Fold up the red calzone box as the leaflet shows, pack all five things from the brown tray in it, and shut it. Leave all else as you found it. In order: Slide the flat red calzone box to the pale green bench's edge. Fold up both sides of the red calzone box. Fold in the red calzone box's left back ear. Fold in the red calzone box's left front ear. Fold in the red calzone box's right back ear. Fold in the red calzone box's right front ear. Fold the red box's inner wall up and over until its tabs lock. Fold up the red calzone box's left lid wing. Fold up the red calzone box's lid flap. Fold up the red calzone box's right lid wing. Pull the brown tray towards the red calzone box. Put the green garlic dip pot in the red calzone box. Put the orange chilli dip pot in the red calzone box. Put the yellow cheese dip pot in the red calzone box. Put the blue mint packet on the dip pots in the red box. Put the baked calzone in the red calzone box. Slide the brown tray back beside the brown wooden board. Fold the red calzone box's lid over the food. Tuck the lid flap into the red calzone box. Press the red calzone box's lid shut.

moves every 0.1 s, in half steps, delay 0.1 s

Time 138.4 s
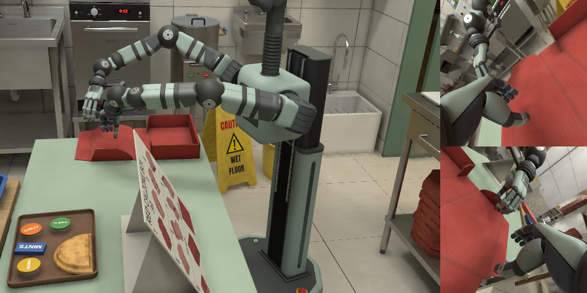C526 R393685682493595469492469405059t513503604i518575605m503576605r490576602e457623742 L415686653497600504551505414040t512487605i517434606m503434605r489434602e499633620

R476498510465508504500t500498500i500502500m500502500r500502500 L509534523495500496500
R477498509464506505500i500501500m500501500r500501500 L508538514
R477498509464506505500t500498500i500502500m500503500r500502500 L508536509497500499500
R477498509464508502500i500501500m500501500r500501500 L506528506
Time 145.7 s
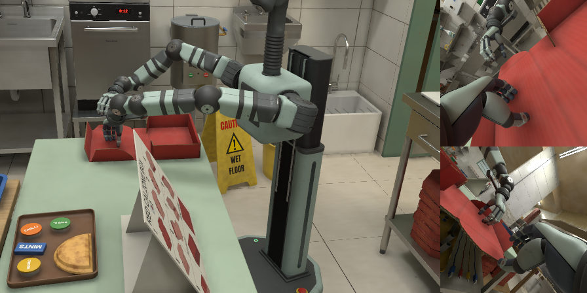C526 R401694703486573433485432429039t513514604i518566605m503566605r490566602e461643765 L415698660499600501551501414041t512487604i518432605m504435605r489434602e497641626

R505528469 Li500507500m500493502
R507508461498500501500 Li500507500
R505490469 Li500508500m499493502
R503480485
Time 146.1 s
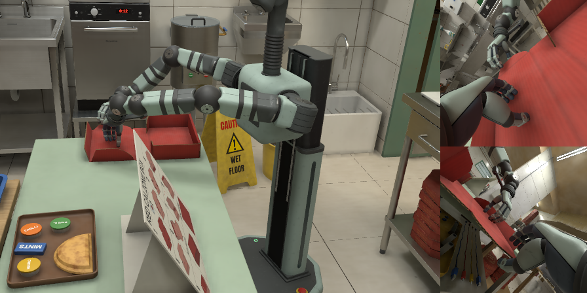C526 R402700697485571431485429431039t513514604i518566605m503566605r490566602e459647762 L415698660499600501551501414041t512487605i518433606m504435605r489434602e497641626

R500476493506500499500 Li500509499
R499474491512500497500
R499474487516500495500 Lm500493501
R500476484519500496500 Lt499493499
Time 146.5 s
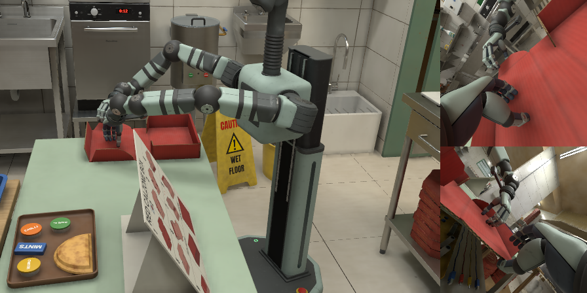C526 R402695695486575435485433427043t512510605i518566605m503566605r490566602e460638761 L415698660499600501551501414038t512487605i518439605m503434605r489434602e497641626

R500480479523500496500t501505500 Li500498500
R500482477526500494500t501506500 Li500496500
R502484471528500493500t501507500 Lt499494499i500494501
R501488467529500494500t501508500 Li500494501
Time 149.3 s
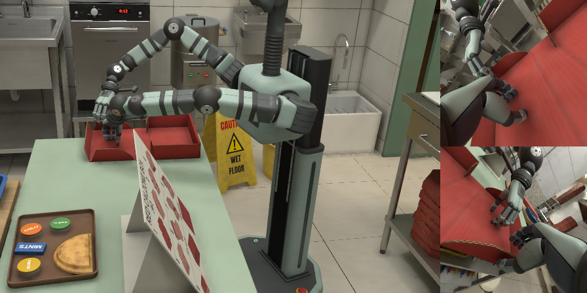C526 R403691687495597475480474406041t513512605i518566605m503566605r490566602e462615743 L415698661498600502551502414036t513482604i517434605m503433605r489434601e497641626

R499460510 Lt498515501
R501432509 Lt498516501i500502501m500498501
R500450504
Lt498515500
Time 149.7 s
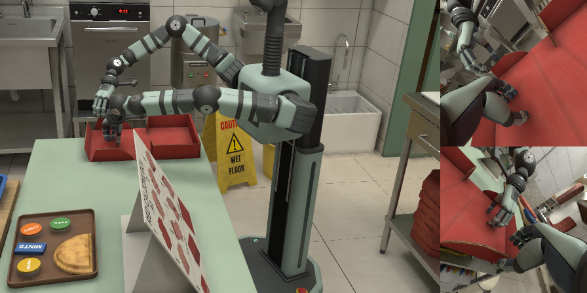C526 R402684690494596474480474406040t513513605i518566605m503566605r490566602e465612745 L415698661499600501551502414039t513485604i518434605m503433605r489434602e497641626

Li501502500
hold
R503500501t500498500i500502500m500502500r500502500 L510522497t500504499m500500501
R514496512 L511482496t500499500
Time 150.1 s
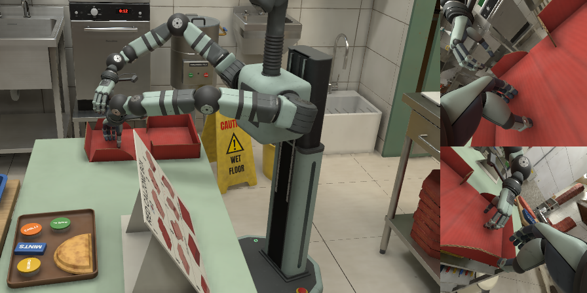C526 R402682690495597475480474406040t513513605i518566605m503566605r490566602e465611745 L415698660498600502551502414052t512498605i518433606m504432605r489434602e497641625

R525490523500502500500 L515440489495496496500t501495500i501503499m499502500
R533486525t500496500i500503500m500503500r500503500 L524416470497486499500t501490500i500501499
R536484525503502501500t500498500i500501500m500501500r500501500 L541424448498476501500t501495500i499495499m500498499r500496500
R536490525503502501500t500495500i500504500m500504500r500504500 L550448431498470501500t501497500i499494500
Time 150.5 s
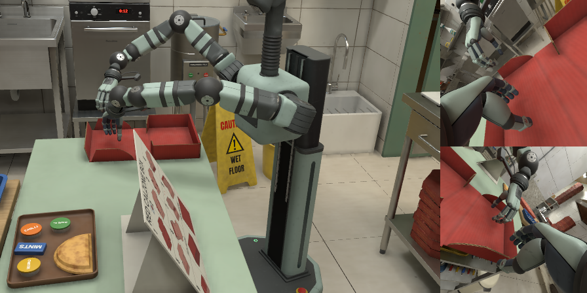C526 R407680694495597475479474406046t513510605i518568605m503569605r490569602e471606749 L418686656501600500556500417045t512492604i518436605m503433606r489434602e503623621

R535494528502502499500t500499500i500502500m500501500r500501500 L550466422500466500500
R534498531502504499500t500496500i500505500m500505500r500505500 L550476420500462500500t500502500i500496500m500497500r500496500
R536498530t500498500i500502500m500502500r500502500 L550476422499462498500t500501500i500498500m500499500r500498500e555440463
R539498531502502499500t500495500i500505500m500505500r500505500 L553472420499462498500t500504500i500496500m500496500r500495500e558446464
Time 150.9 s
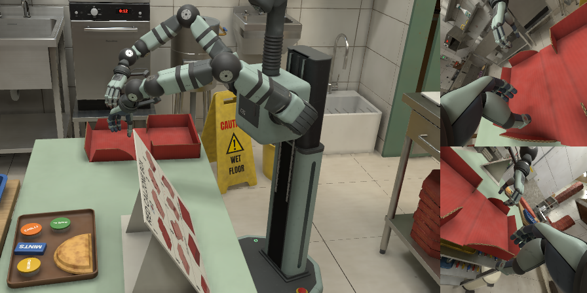C526 R413679700494597476477475406051t513508605i518571605m503571605r490571602e475603751 L427680642500600500573500432049t513491604i517430605m503430605r489430602e512609615

R539496531502502499500t500498500i500501500m500502500r500501500 L553474420500464500500t500501500i500499500m500499500r500499500e557452471
R537496532503502498500t500495500i500504500m500505500r500504500e523482503 L551474417500464500500t500504500i500496500m500496500r500496500
R536498530503502501500t500498500i500502500m500502500r500502500e520480491 L548474421500464500500t500501500i500499500m500499500r500500499
R536500530503502501500t500495500i500505500m500505500r500505500e516480484 L548474421500462500500t500504500i500496500m500496500r500496500
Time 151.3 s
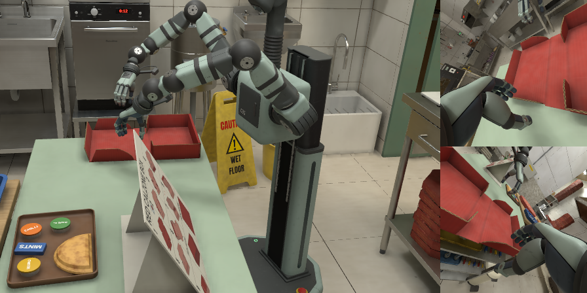C526 R420679707494597477475477406058t513504605i518575605m503575605r490575602e482598754 L437674625500600500589500455054t513494604i518427605m503428605r489427602e525598608

R536498530502502499500t500498500i500503500m500502500r500503500e515482482 L547476426499466498500t500505500i500495500m500495500r500495500
R537496532502502499500t500495500i500505500m500505500r500505500e512482481 L531484454497480499500
R537498532502502499500t500498500i500502500m500502500r500502500e512484481 L511494484498492501500
R535498533502504499500t500495500i500505500m500505500r500505500e509486481 L502500499500498500500
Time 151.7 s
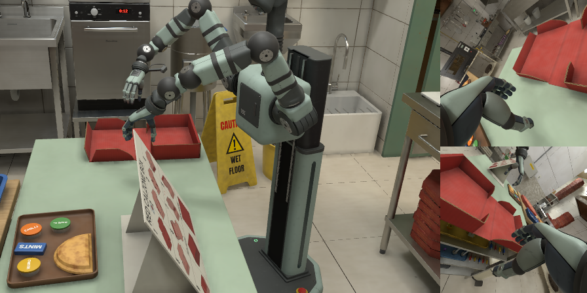C526 R428678713494597479474478406067t513500605i518579605m503579605r489580602e486594750 L446669611501600500597500476064t513499604i518422605m503423605r489421602e535591605

R533498529t500493499i500506500m500507500r500507500e508488479
R523498516t500492498i500507499m500508500r500507500
R510500506502500499500i500505499m500506500r500506500
hold
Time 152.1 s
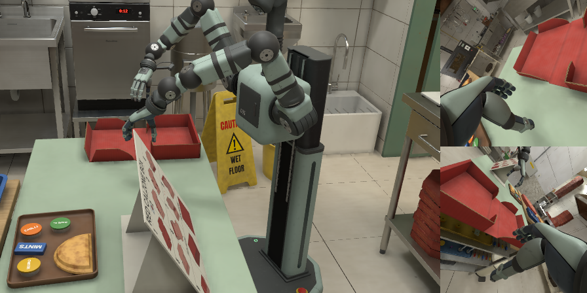C526 R434678719494598479472478407080t512492604i518587605m503587605r489587602e488591747 L446669611501600500597499477066t513500604i518421605m503422605r489421602e535592605

hold
hold
R503498498
R506496499
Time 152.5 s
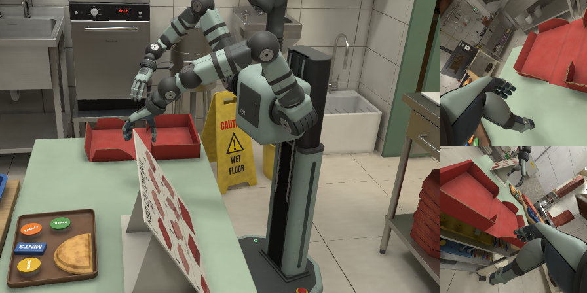C526 R434678719494598480472479406080t512490603i518589604m503589605r489590602e488591747 L446669611501600500597499477066t513500604i518421605m503422605r489421602e536592605

R506496499 L506498499
hold
R504498500 L503498498
hold
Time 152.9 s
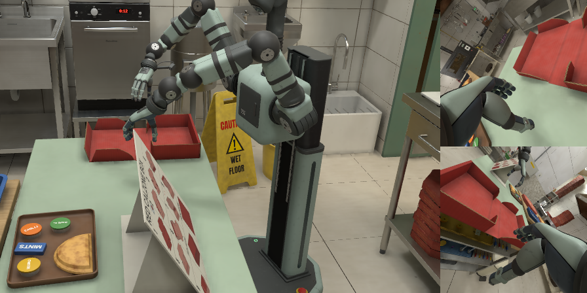C526 R434678719494598480472479406080t512489603i518589604m503589605r489590602e489591747 L446669611501600500597499477066t513500604i518421605m503422605r489421602e536591605

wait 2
R501498497 L503498498 B500500499
R500498496500498500500 L505498497 B500501497
R499500494 L506498494500498500500 B500502496
R498500492500498500500 L508500493 B500502494
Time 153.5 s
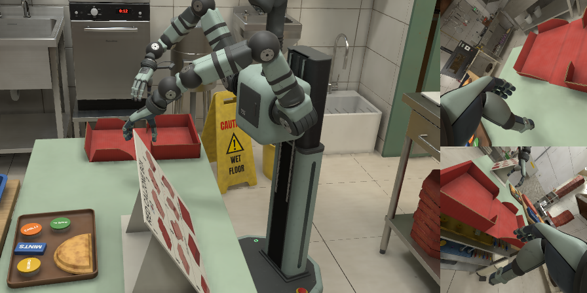C526 R434678719494598480472479406080t512489603i518589604m503589605r489590602e489591747 L446669611501600500597499476066t513500604i518421605m503422605r489421602e536591605

R497498490500498500500 L508500490500496500500 B500502493
R496498489500496500500 L508498490 B500503491
R495498487500496500500 L508498490500496500500 B500504490
R494498485501494502500 L512500488500496500500 B500504488
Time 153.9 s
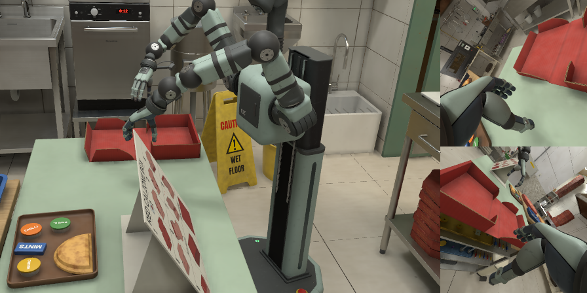C526 R434678719494598480472479406080t512489603i518589604m503589605r489590602e489592747 L446669611501600500597499477066t513500604i518421605m503422605r489421602e536591604

R493498483501494502500 L512500486500494500500 B500505487
R492498482500494500500 L514498485500494500500 B500505486
R489498481500494500500 L513498483500494500500 B500505485
R489498481500494500500 L515498482500494500500 B500506484
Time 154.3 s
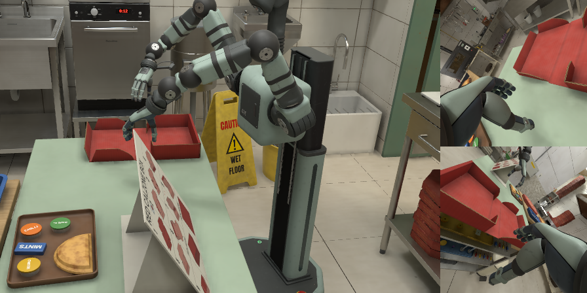C526 R434678719494598480472479406080t512489603i518589604m503589605r489590602e490593747 L446669611501600500597499477066t513500604i518421605m503422605r489421602e535590603

R488498479500494500500 L515500482500492500500 B500507482
R488498475500492500500 L517498481501492502500 B500507481
R488498475500492500500 L517498478501492502500 B500507480
R486498476498492501500 L517500478500492500500 B499507479
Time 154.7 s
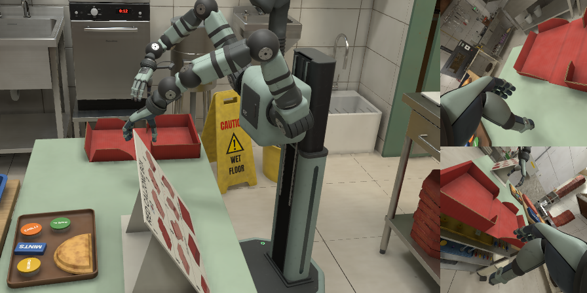C526 R434678719495598480472480406080t512489603i518589604m503589605r489590602e491594747 L446669611501600500597499477066t513500604i518421605m503422605r489421602e535589601

R485498474499492503500 L517500478500490500500 B500507478
R484498472501490502500 L518498480500490500500 B500508478
R483498471500490500500 L519498477500492500500 B500508477
R483500471500492500500 L520500474500492500500 B500508476
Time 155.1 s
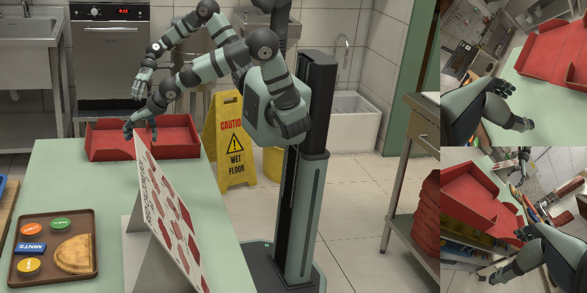C526 R434678719494598480472479406080t512489603i518589604m503589605r489590602e494597748 L446669611501600500597499477066t513500604i518421605m503422605r489421602e534588598

R484498472500492500500 L520498474498490501500 B500508476
R483498471500490500500 L521498476500490500500 B500509476
R483498471500490500500 L520498474500490500500 B500509475
R482498469501490502500 L520500474500490500500 B500509474
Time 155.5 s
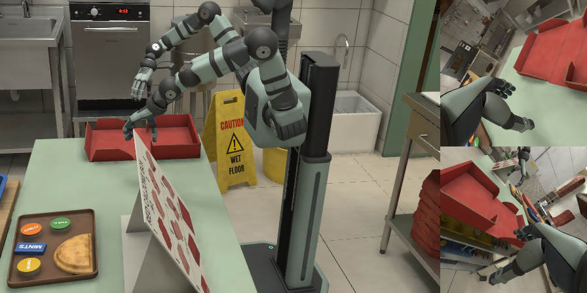C526 R434678719495598480472479406080t512489603i518589604m503589605r489590602e495599748 L446669611501600500597500477066t513500604i518421605m503422605r489421602e534587596

R482498469500490500500 L520500474500490500500 B500508475
R482498469500490500500 L520498474500490500500 B500508475
R483498471498490501500 L520498474500490500500 B500509475
R483498471498490501500 L521500476500490500500 B500509475
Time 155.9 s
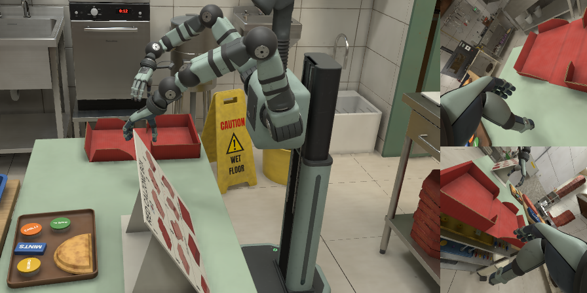C526 R434678719495598480472480406080t512489603i518589604m503589605r489590602e497602748 L446669611501600500597499477066t513500604i518421605m503422605r489421602e532586593

R482498469500490500500 L520500474500490500500 B500509476
R482498469501490502500 L518500475500490500500 B499508476
R483498471501490502500 L518498475500490500500 B499508477
R487498473500492500500 L521498476500490500500 B500508477
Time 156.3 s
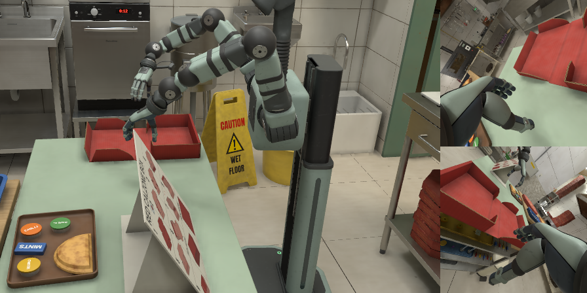C526 R434678719494598480472479406080t512489603i518589604m503589605r489590602e499605748 L446669611501600500597499477066t513500604i518421605m503422605r489421602e531585591

R485498474500492500500 L517498478500490500500 B500508477
R484500472500492500500 L516500479500492500500 B500508478
R485500474500492500500 L516500479500492500500e510502478 B500507479
R486498476500492500500 L517498478500492500500e508510458 B500507480
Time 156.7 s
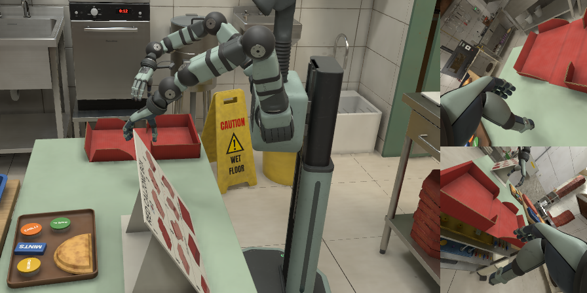C526 R434678719494598480472479406080t512489603i518589604m503589605r489590602e501609747 L446669611501600500597499477066t513500604i518421605m503422605r489421602e530584589

R487498478500492500500 L517498481500494500500e504520444 B500507481
R489498477500492500500 L515498482500494500500e500526440 B500506482
R490498478501494502500 L513500483500494500500e497524448 B500506484
R490500483499494503500 L512500486498494501500e497520460 B500506485
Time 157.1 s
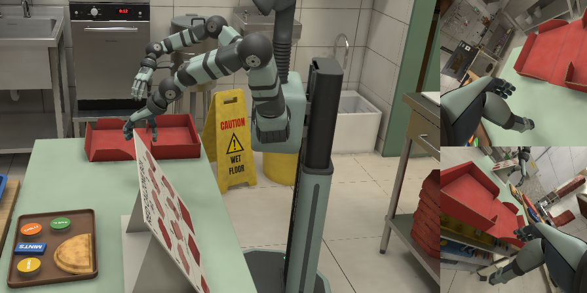C526 R434678719495598480472479406080t512489603i518589604m503589605r489590602e502612747 L446669611501600500597499477066t513500604i518421605m503422605r489421602e528588577

R491498484498494501500 L512498486498494501500e497520467 B500505485
R491498484500496500500 L511498487500494500500e498518473 B500504487
R493500488500496500500 L511498491500494500500e497516479 B500504488
R495498487500496500500 L509498492e496514481 B500504489
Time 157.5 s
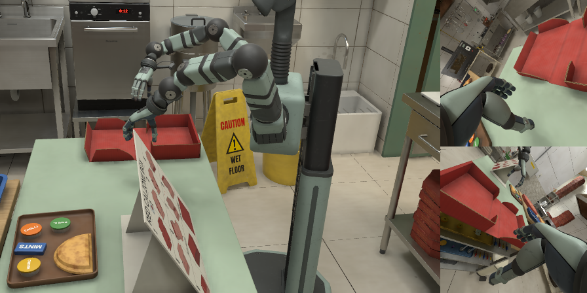C526 R434678719494598480472479406080t512489603i518589604m503589605r489590602e504615747 L446669611501600500597499477066t513500604i518421605m503422605r489421602e523593567

R496498489500496500500 L508498490500498500500e495512484 B500503491
R497500490 L507500491500498500500e496510489 B500502493
R499500494500498500500 L506500494500498500500e495508491 B500502494
R500498496500498500500 L505498497500498500500e495506496 B500502495
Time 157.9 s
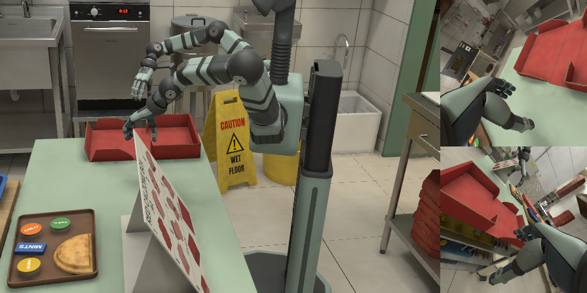C526 R434678719494598480472479406080t512489603i518589604m503589605r489590602e504616747 L446669611501600500597499477066t513500604i518421605m503422605r489421602e522594564

R500498496 L505498497e496502498
Le496502500
hold
hold
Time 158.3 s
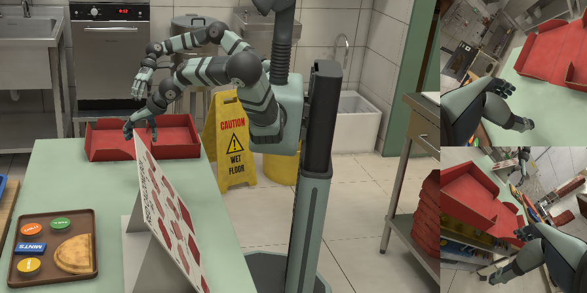C526 R434678719494598480472479406080t512489603i518589604m503589605r489590602e504617747 L446669611501600500597499477066t513500604i518421605m503422605r489421602e521595563

hold
Lt502499500i500499500
Lt520490501i501491498m500494500r500498500
Lt542467493i502478493m500479498r499488498
Lt547445478i503470486m500466493r498479495
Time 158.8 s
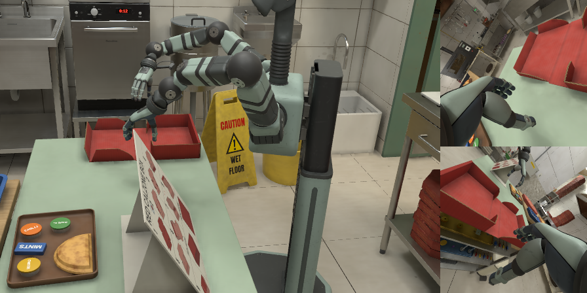C526 R434678719494598480472479406080t512489603i518589604m503589605r489590602e504617747 L446669611501600500597499477066t523496605i518417604m503419605r489420602e521595563

Lt526431463i504472483m500463486r497464483
Lt497439463i503481486m501471484r497472485
Lt484461475m501485489r498480486
Lt488485491i500498498m500492493
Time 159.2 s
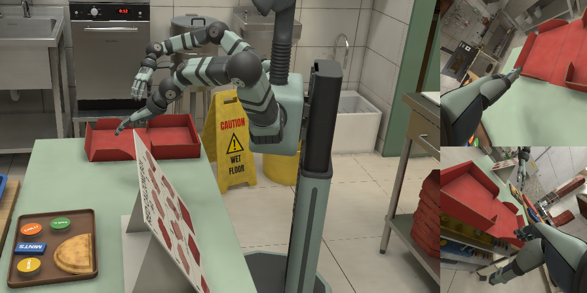C526 R434678720494598480472479406080t512489603i518589604m503589605r489590602e504617747 L446669611501600500597499477030t560423568i522385587m503377592r486384588e521595563

Lt494500502i496514511m499510507r500501501
Lt495514509i492541521m499548516r501532516
Lt488526510i493564519m501581496r504572506
Lt478536505i496561508m502575468r505579476
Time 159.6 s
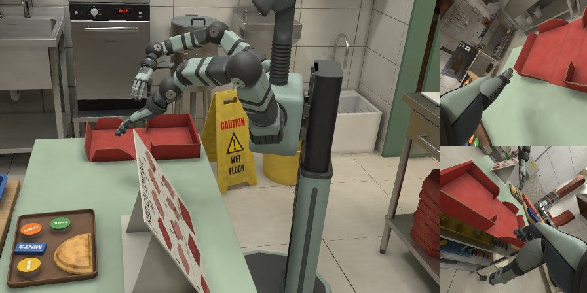C526 R434678720494598480472479406080t512489603i518589604m503589605r489590602e504617747 L446669611501600500597499477005t547422570i516406602m503402603r486397596e521595563

Lt474534496i499539500r505555457
Lt481524494r502521466
Lt489514497r501503487
Lt495506498i500501500m500501495r500501495
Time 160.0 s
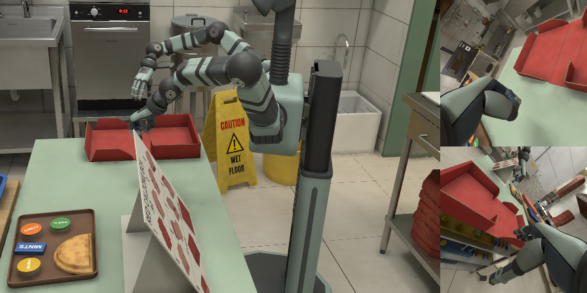C526 R434678720494598480472479406080t512489603i518589604m503589605r489590602e504617747 L446669611501600500597499477000t521460569i514455606m505463567r491467560e521595563

L496500489498494501500i500503499r500499496
L479502464498482504500t498502499e482518485
L463502445500472507500i501504499e472534472
L456504433500468507500t499501499e469538472
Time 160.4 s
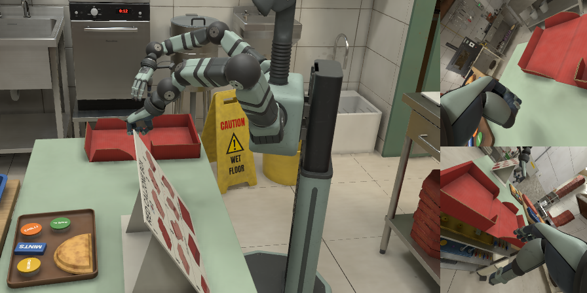C526 R434678720494598480472479406080t512489603i518589604m503589605r489590602e504617747 L443670607499600499599501485000t518462568i514458605m505463563r491466556e520597562

L455504431497468506500e471530482
L457504435497468506500e475518496
L458504436496466509500e478506506
L460502435496466509500
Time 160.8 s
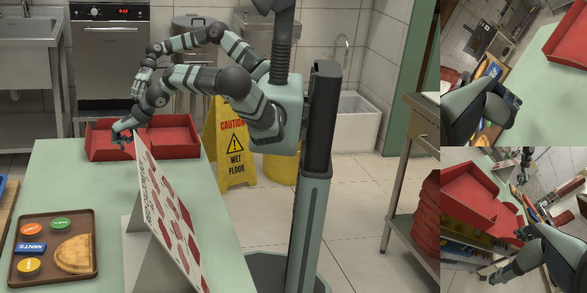C526 R434678719494598480472479406080t512489603i518589604m503589605r489590602e504617747 L432671590494600497599506512000t518463567i515460605m505463563r491466556e513603558

L458502436497468506500
L457504435497468506500
L457504435498468508500
L458504436498468508500
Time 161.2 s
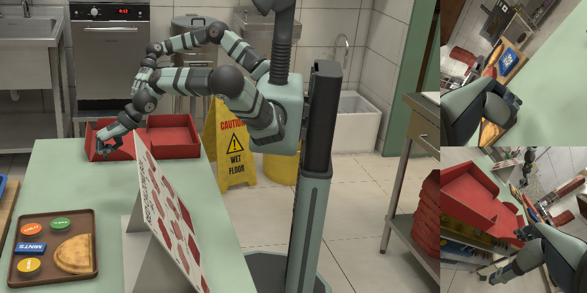C526 R434678720494598480472479406080t512489603i518589604m503589605r489590602e504617747 L423672578491599493594511533000t518463567i515460605m505463563r491466556e510603560

L458504436497466506500
L457502435495466507500
L455502436496468509500
L457504435498468508500
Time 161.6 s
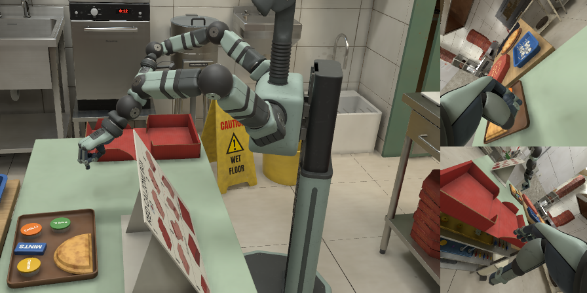C526 R434678720494598480472479406080t512489603i518589604m503589605r489590602e504617747 L413673562488598488581517556000t518463567i515460605m505463563r491466556e501606566

L457504435498466508500
L457504435497466506500
L458504441497470506500
L467504452497476506500
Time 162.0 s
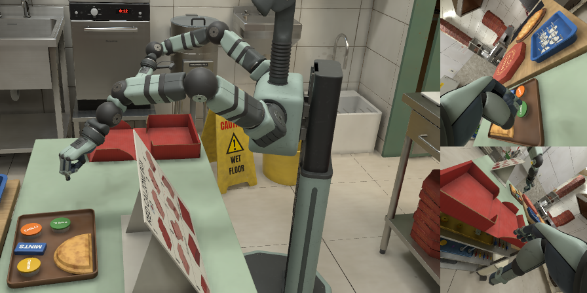C526 R434678719494598480472479406080t512489603i518589604m503589605r489590602e504617747 L404674549487598484566521572000t518463567i515460605m505463563r491466556e493609571

L476502463499480505500
L483500471498484504500
L489498481499490503500
hold
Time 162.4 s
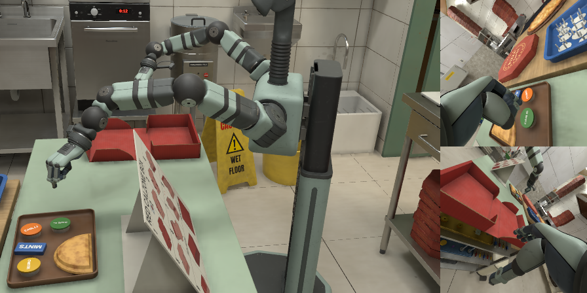C526 R434678719494598480472479406080t512489603i518589604m503589605r489590602e504617746 L399675541487597480555524580000t518463567i515460605m505463563r491466556e485616576

L502498499
L503498501498500501500
hold
hold
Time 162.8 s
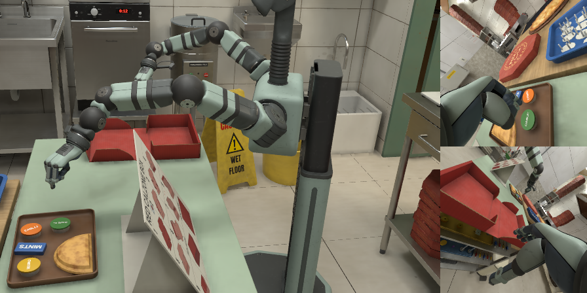C526 R434678719494598480472479406080t512489603i518589604m503589605r489590602e504617747 L398675540486597480554524581000t518463567i515460605m505463563r491466556e484617577

hold
hold
R504500502 L504498502
L505498504
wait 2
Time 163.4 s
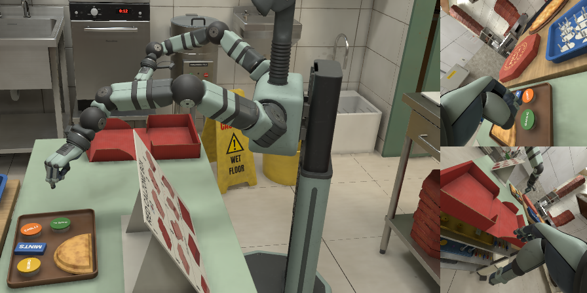C526 R434678720494598480472479406080t512489603i518589604m503589605r489590602e504617747 L398675541486597480554524581000t518463567i515460605m505463563r491466556e484616577

hold
L503532501
L503566501
L502582499
L502578499
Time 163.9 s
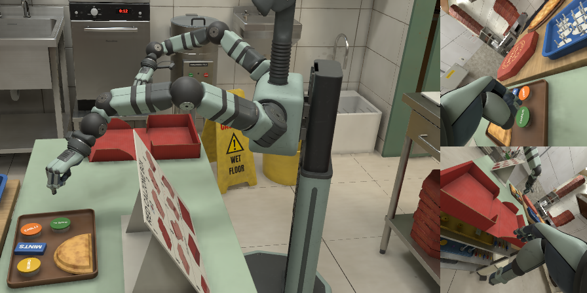C526 R434678720494598480472479406080t512489603i518589604m503589605r489590602e504617747 L398682541486597480554524581000t518463567i515460605m505463563r491466556e483619576

L503560501
L503540501
R505498501 L503526501
L504518502
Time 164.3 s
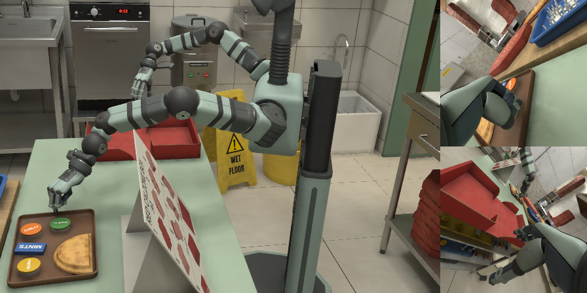C526 R434678720494598480472479406080t512489603i518589604m503589605r489590602e504617747 L398695541486597480554524581000t518463567i515460605m505463563r491466556e481625575

L502508508500502500500
L500500516
L500496528500504500500
L499498538500506500500
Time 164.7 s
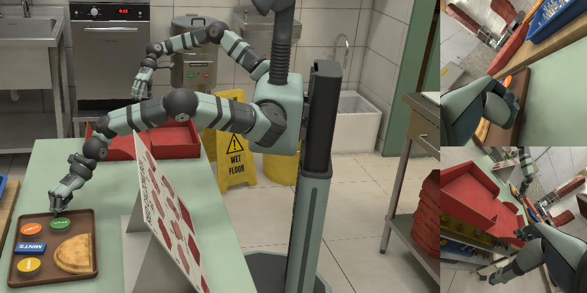C526 R434678720494598480472479406080t512489603i518589604m503589605r489590602e504617747 L398698543486597480555524580000t518463567i515459605m505463563r491466556e480626576

L499498554500510500500
L501498569500512500500
L506496578500512500500i500501500
L508496577500512500500
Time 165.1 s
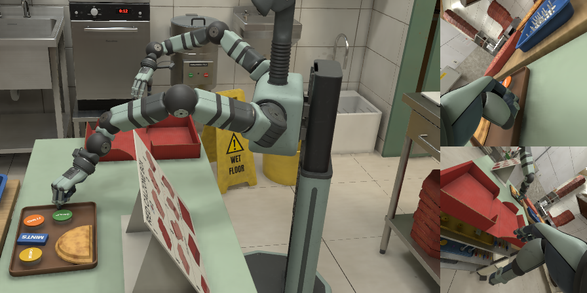C526 R434678720494598480472479406080t512489603i518589604m503589605r489590602e504617747 L398698555485597481561524576000t518463567i515459605m505463563r491466556e480623580

L514498575500512500500
L518498575500512500500i499501500
L522498573500510500500
L524498572500510500500
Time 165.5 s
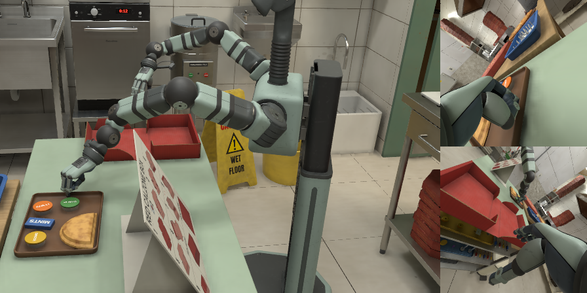C526 R434678720494598480472479406080t512489603i518589604m503589605r489590602e504617747 L400698571483597483567524570000t518463567i514459605m505463563r491466556e480619585

L528498572500512500500
L532498570500510500500i500502499
L533498569500510500500e499494522
L535500568500510500500i500503499
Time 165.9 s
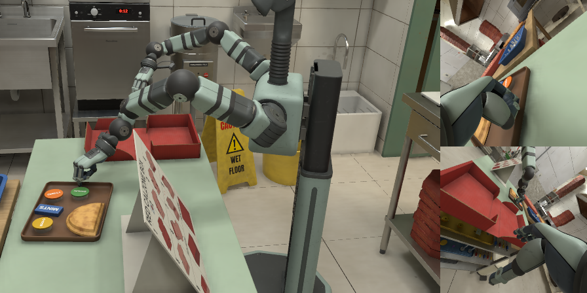C526 R434678720494598480472479406080t512489603i518589604m503589605r489590602e504617747 L405698585482597484572524565000t518463567i514459605m505463563r491466556e480616588

L537500567500510500500i499500500
L537498564500510500500
L535498551500508500500i500503499
L528500539
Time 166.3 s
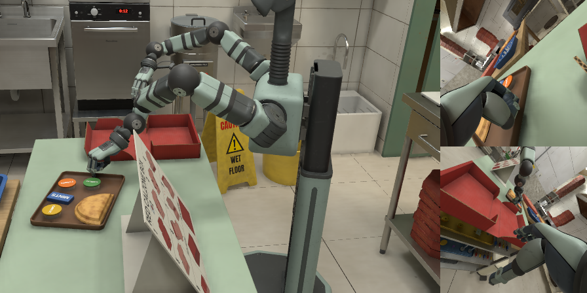C526 R434678720494598480472479406080t512489603i518589604m503589605r489590602e505617747 L412698599481597485576525560000t518463567i514459605m505463563r491466556e481614593

L520500526500504500500
L513494518
L505464504
L500432496
